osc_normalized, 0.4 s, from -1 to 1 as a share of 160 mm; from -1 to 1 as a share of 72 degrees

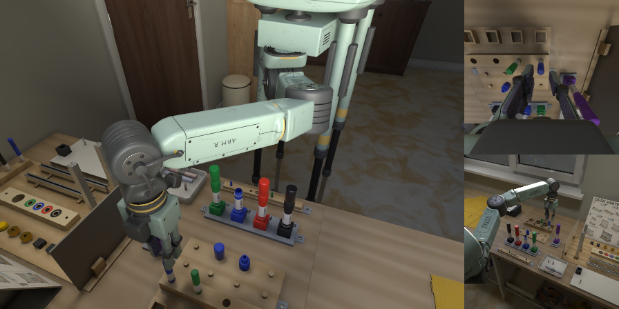R 852 69 882, -1 -1 -100, 20 -98 1, 29. Base. Camera 1020 357 1355, -64 -46 -62, -57 82 -2

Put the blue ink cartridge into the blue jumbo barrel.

[0.006, 0.005, -0.022, 0.000, 0.000, 0.000, 0.52, 0.000, 0.000, 0.000]
